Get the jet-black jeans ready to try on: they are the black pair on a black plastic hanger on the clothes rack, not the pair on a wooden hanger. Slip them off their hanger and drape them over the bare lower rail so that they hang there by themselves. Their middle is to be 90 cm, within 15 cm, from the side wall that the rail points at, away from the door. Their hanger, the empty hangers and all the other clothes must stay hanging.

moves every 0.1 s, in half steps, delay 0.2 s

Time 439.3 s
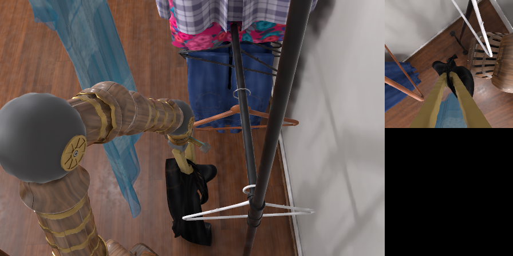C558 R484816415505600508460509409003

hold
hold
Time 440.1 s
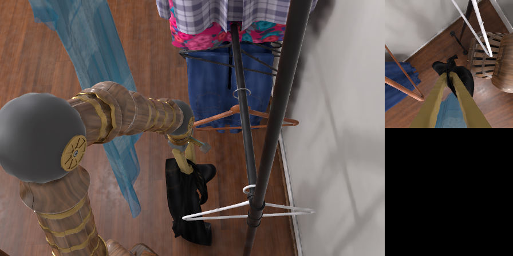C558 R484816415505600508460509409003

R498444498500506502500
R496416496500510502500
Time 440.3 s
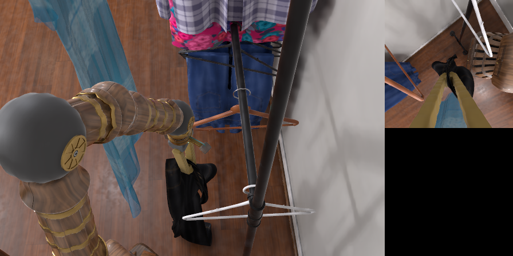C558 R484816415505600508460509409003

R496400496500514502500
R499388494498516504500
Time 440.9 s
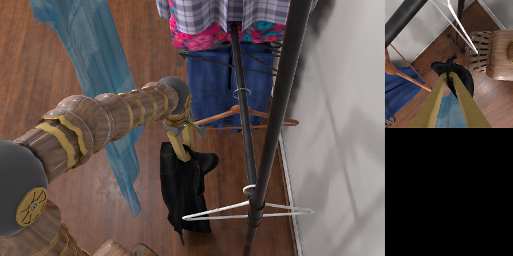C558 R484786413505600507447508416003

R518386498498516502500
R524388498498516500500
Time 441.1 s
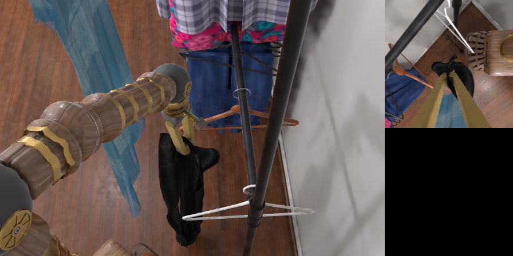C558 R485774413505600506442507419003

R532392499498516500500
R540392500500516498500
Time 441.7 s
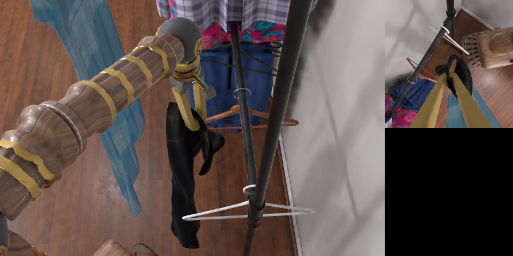C558 R495740412507600504429507430003

R580420506498516496500
R590436505498518496500
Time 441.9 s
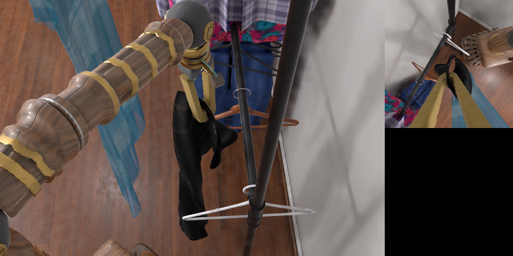C558 R502730412507600503425507434003

R598454505498518496500
R606480506499518494500
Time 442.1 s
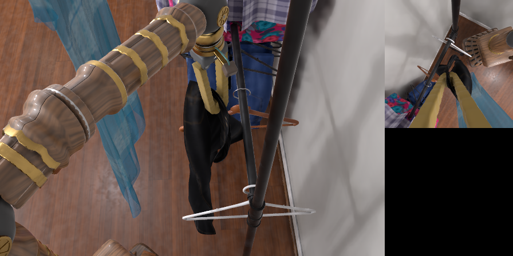C558 R511722413509600502422508439003

R608504508499518494500
R604530508499518494500
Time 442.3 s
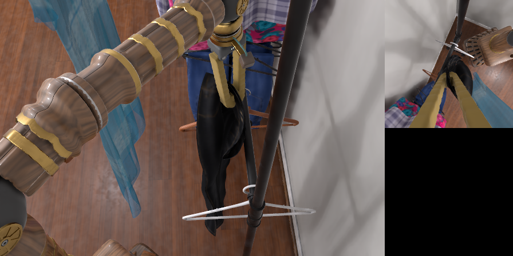C558 R519719413509600501419508443003

R596550505496516496500
R584566504496514496500
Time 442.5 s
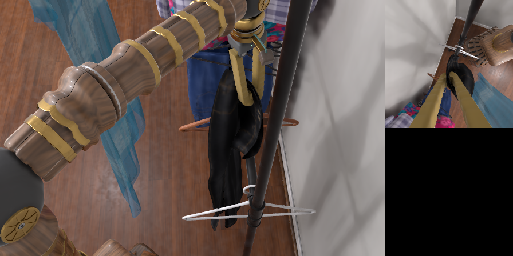C558 R531720414510599500415509448003

R576580505498514496500
R566590504499514494500
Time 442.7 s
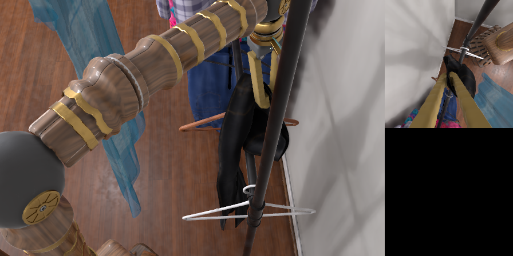C558 R543727415511599497412508454003

R554596503496512496500
R542600500496512496500
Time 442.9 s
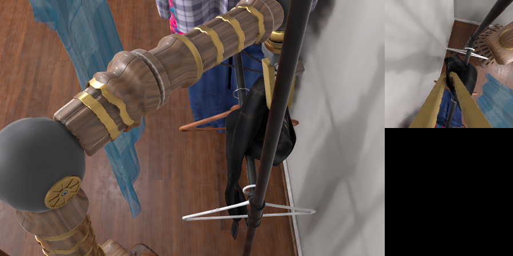C558 R551736415511599496409508458003

R534604501496510496500
R526608500496510496500
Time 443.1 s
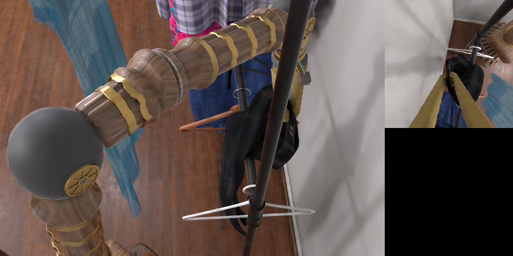C558 R556747416511599494408508462003

R518610500496510496500
R510612499496508496500
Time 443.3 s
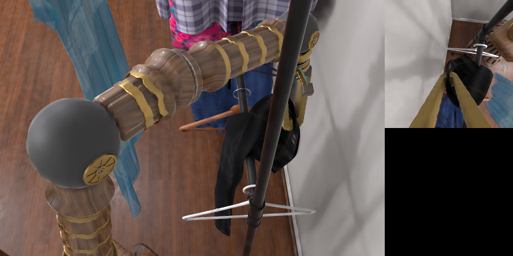C558 R559758416511599493407508465003

R506614499494508497500
R504614498494508497500
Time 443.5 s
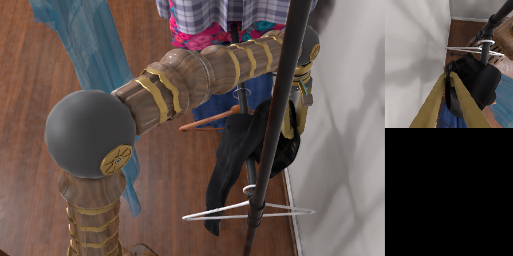C558 R561767416511599492406507468004

R500616498496506498500
R498614500496506498500
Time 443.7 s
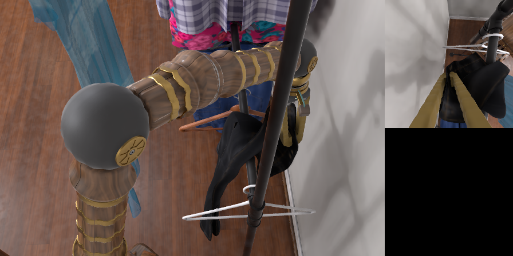C558 R562781416509599489405506471004

R500616500496506496500
R498618500496506498500
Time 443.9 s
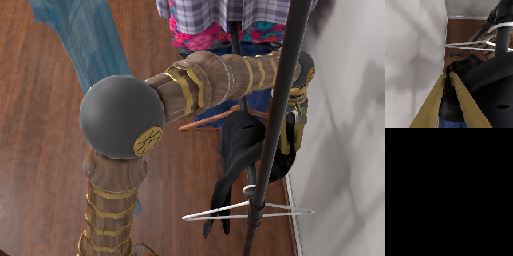C558 R561793415508599489404505472004

R496614500498504500500
R498612500498504500500
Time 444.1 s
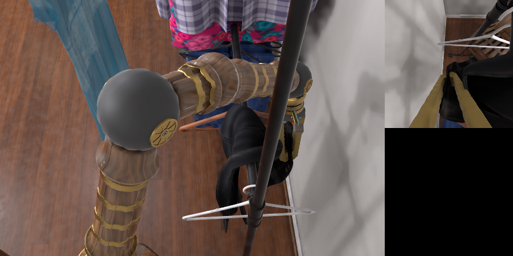C558 R562805415509599487403506474003

R500612500498504500500
R500606500
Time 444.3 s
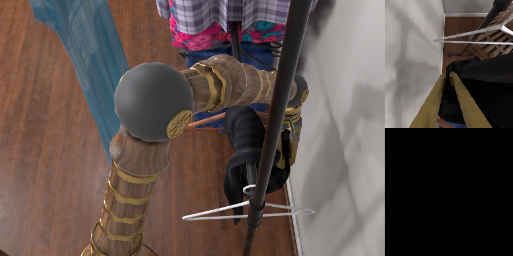C558 R561817415507599486403504476003

R498594500498502500500
R498582500
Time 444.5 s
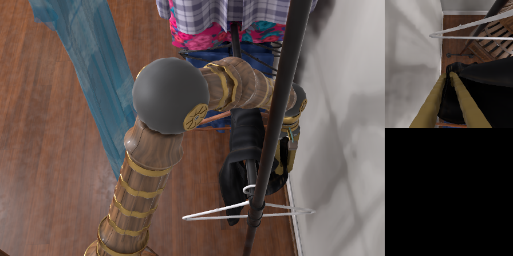C558 R561829415507599485403503477003

R500578500500502502500
R500576500
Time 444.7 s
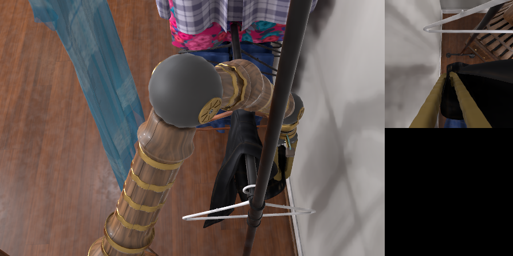C558 R561839416506599485403503478003

R500574500500504500500
R502566498500504500500
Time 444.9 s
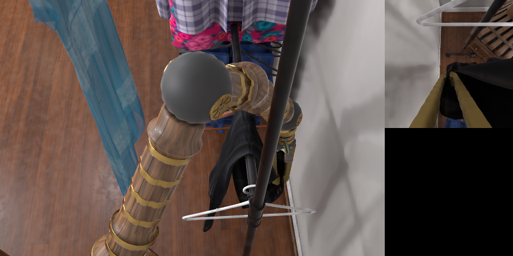C558 R561845416506599485402502478003

R502554498
R500532498
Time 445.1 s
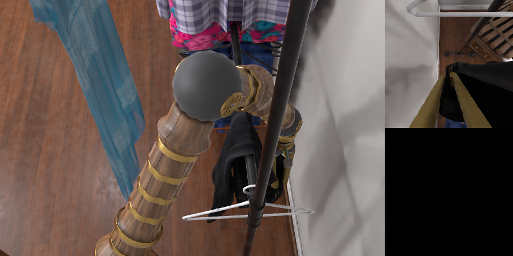C558 R561854416504599485402501479003

R500510498
hold
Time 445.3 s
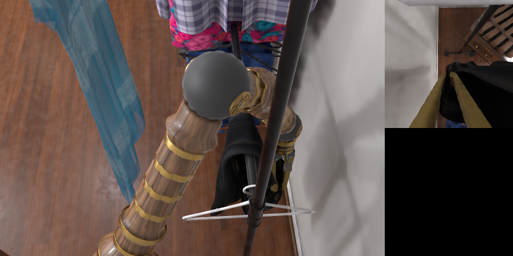C558 R561859416503599485402500480003

hold
hold
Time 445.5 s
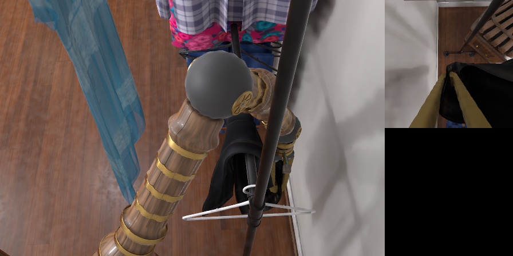C558 R561860415504599486402501480003

hold
R500496500498500500500
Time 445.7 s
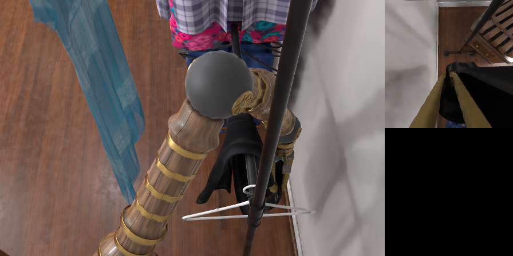C558 R561860415504599486402501480003

hold
hold
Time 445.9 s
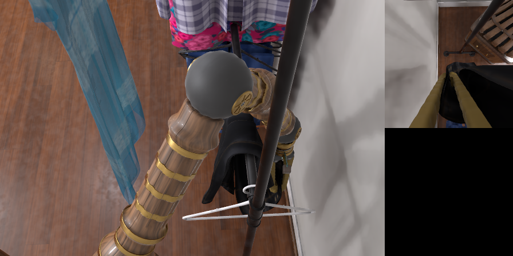C558 R561860415504599486402501480003

hold
hold
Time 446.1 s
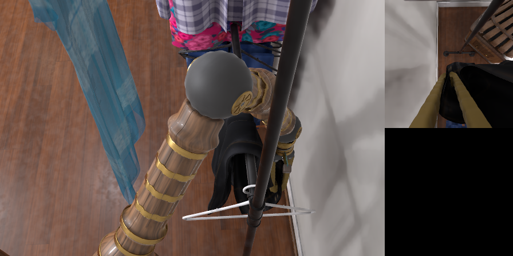C558 R561859416503599486402500480003

R500502498500500498539
hold
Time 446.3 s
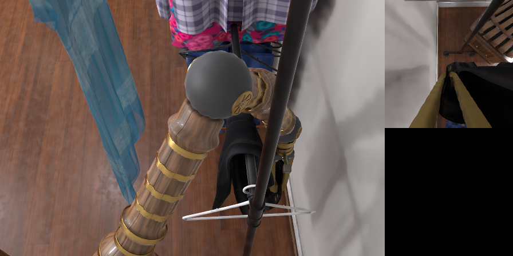C558 R561859416503599486402500480003

hold
hold
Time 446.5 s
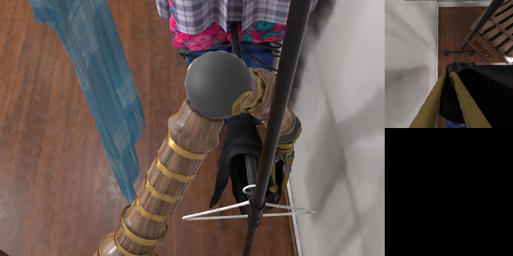C558 R561860415504599486402501480003

hold
hold
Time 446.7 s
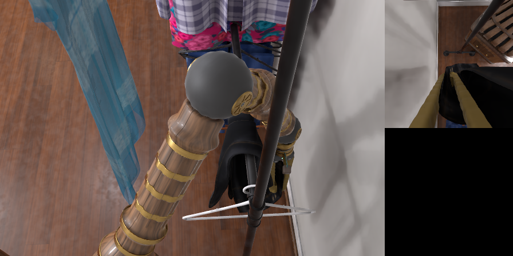C558 R561860415504599486402501480011

hold
hold
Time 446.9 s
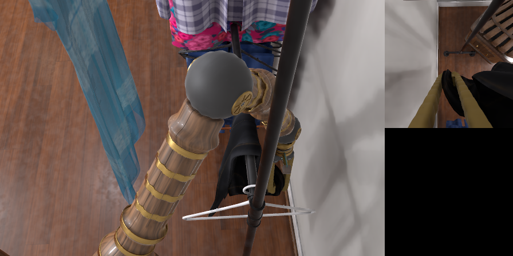C558 R561860415504599486402501480028

hold
hold
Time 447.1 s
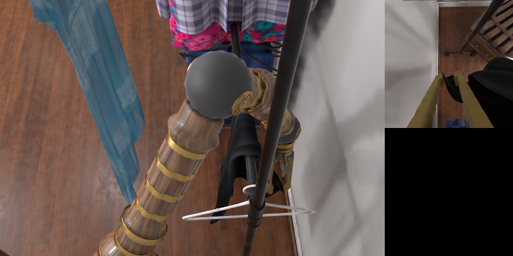C558 R561860415504599486402501480042

R502488500
R502468500
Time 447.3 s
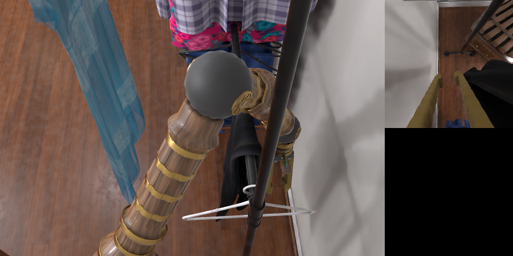C558 R561860415504599486402501480042

R504442500
R506422501
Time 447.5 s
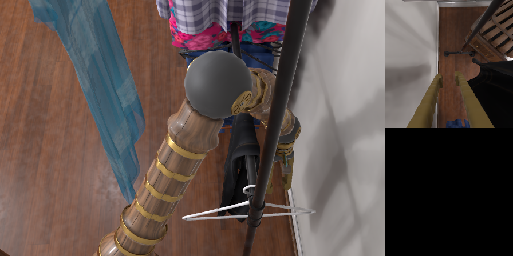C558 R561858415504599486402501480042

R506412501
R506408501
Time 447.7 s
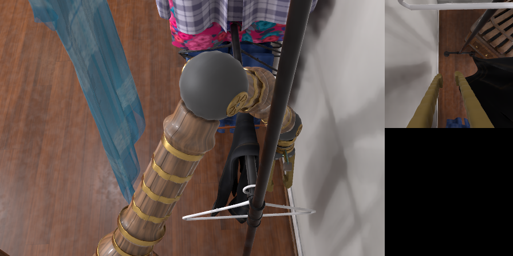C558 R562851415504599486402501480042

R506408501500500500500
R504408500
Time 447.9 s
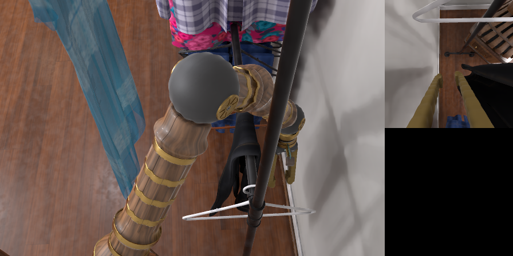C558 R562844415504599486402501480042

R502402500504500500500
R498394500506500501500
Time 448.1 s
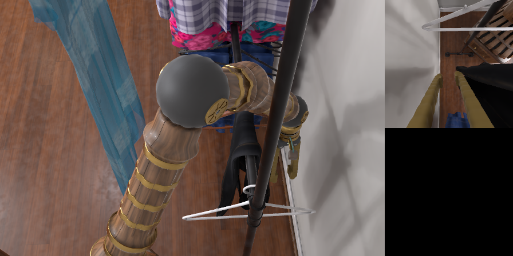C558 R563832416505599486402502480042

R496390500506500501500
R494390499508500503500
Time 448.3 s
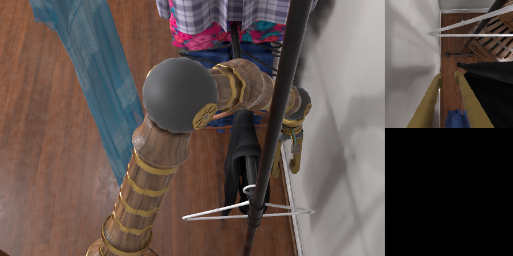C558 R563824416505599488402502480042

R496390502508500503500
R496390502508500501500
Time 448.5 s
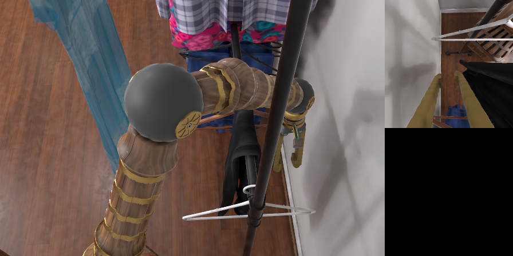C558 R563812416505599490402503480042

R494390501508500501500
R490390501506500501500
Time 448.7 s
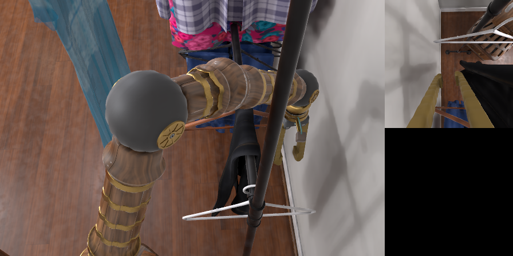C558 R562797416504600494402503480042

R486390501506498499500
R480392500
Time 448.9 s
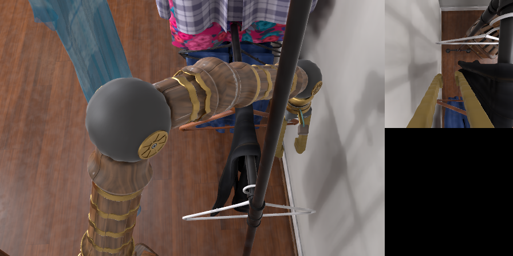C558 R561786416504600497402503480042

R474392498502500498500
R470394497500500496500
